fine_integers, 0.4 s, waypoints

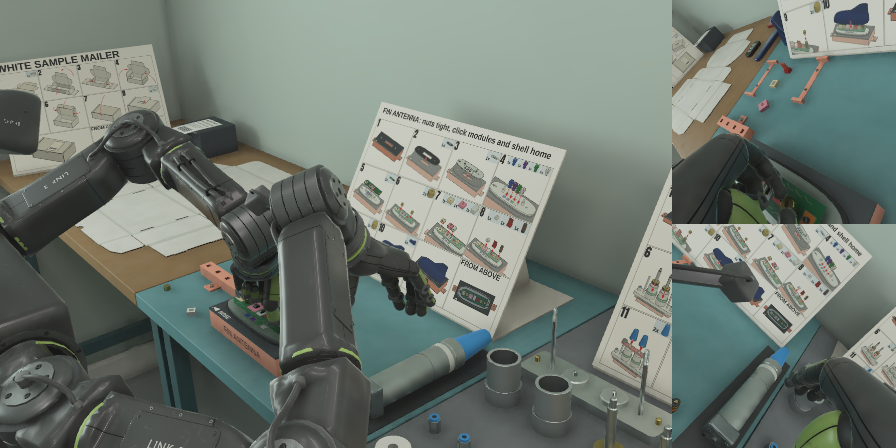R 410 -274 153, 0 1 -100, 98 18 1, 96, tips 15 -12 123, 21 106 124, 4 106 125, -13 107 122, -28 104 102. L 408 -36 54, -1 1 -100, -51 -86 -1, 2, tips 18 -33 106, 18 -58 108, 6 -44 69, -10 -40 61, -21 -40 56. Base. Camera -93 -928 641, 53 75 -40, 80 -59 -6
40951,-27386,15271,-20130,-24100,-147,9600,1495,-1206,12306,2111,10566,12424,395,10633,12532,-1255,10669,12163,-2815,10436,10223,40780,-3631,5433,-30186,8357,166,236,1816,-3343,10637,1834,-5770,10782,635,-4386,6889,-966,-4032,6130,-2111,-3988,5557,0,0,0

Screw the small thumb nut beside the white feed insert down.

40953,-27440,15246,-20131,-24094,-139,9600,1492,-1200,12307,2112,10562,12425,393,10631,12533,-1256,10666,12164,-2816,10434,10224,41058,-3705,5448,-24178,19948,219,58,1786,-3998,10338,2038,-4920,10341,637,-4390,6458,-964,-4174,5833,-2130,-4143,5258,17,0,-3
